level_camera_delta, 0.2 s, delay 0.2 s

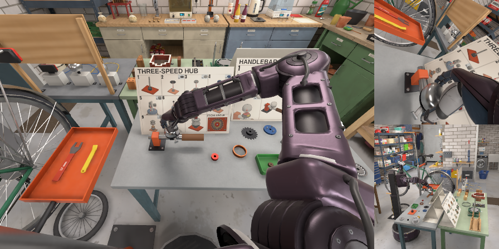R -66 449 385, 2 100 -1, -71 2 71, 66, tips 13 0 105, 20 79 106, 5 79 106, -8 34 55, -18 33 49. Base. Head -27 47. Camera 552, 0 73 68, 100 0 0

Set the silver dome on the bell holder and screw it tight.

R500501502500436502499t500500500i500500500m500500500r500499500l500500500 B500500500
